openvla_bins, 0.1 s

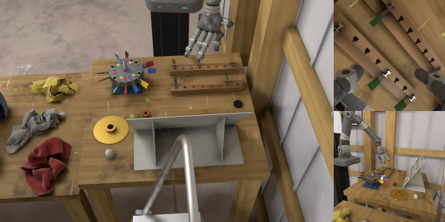R 188 -268 1614, 0 84 54, -66 41 -63, 83, tips 0 -54 176, 30 121 160, 0 52 178, -30 125 156. Base. Camera 1217, -3 -63 -77

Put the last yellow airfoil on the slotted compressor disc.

146 127 138 125 110 103 139 128 128 128 128 128 128 128 128 128 128 128 128 128 128 128
